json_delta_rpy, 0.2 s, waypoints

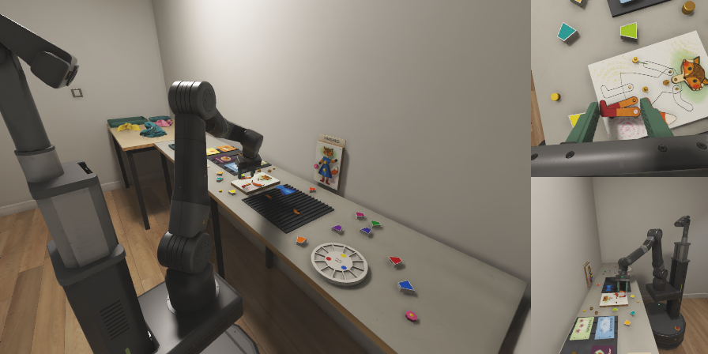R 522 253 876, 16 43 -89, 93 -36 0, 54. Base. Camera -177 -565 1342, 65 64 -40, 70 -72 -1

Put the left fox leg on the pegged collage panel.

{"arm": {"position": {"x": 8.6, "y": 25.4, "z": -18.6}, "rotation": {"roll": 0.3, "pitch": -0.3, "yaw": 11.7}, "grip": 0.44}}
